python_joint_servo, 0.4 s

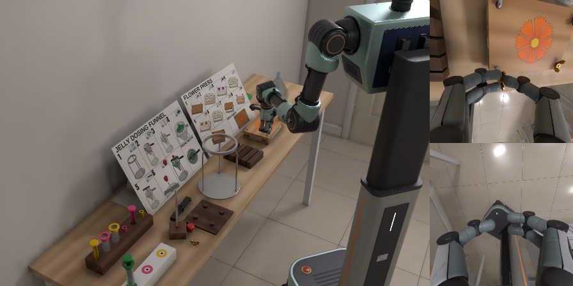R joints -31 42 111 37 -75 154, 272 -391 107, 1 2 -100, -76 -65 -2, 19, tips 0 -18 129, 12 17 130, -12 18 131. L joints 1 6 88 17 -78 132, 464 228 82, 18 -19 -96, 66 -70 26, 2, tips 0 12 131, 12 -8 130, -12 -8 130. Torso joints 914. Base. Camera -1192 1030 1229, 79 -26 -56, -31 -95 1
right.servo_j([-0.540, 0.730, 1.942, 0.644, -1.303, 2.689])
right.gripper.move(0.019)
right.move_thumb(0.000, -0.018, 0.129)
right.move_index(0.012, 0.017, 0.130)
right.move_middle(-0.012, 0.018, 0.131)
left.servo_j([0.017, 0.098, 1.530, 0.295, -1.364, 2.305])
left.gripper.move(0.002)
left.move_thumb(0.000, 0.012, 0.131)
left.move_index(0.012, -0.008, 0.130)
left.move_middle(-0.012, -0.008, 0.130)
torso.move(0.914)
base.move(0.000, 0.000, 0.000)

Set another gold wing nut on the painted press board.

right.servo_j([-0.542, 0.731, 1.942, 0.644, -1.302, 2.690])
right.move_middle(-0.012, 0.018, 0.130)
left.servo_j([0.036, 0.099, 1.448, 0.301, -1.303, 2.283])
left.gripper.move(0.000)
left.move_thumb(0.000, 0.007, 0.127)
left.move_index(0.012, -0.004, 0.128)
left.move_middle(-0.012, -0.004, 0.128)
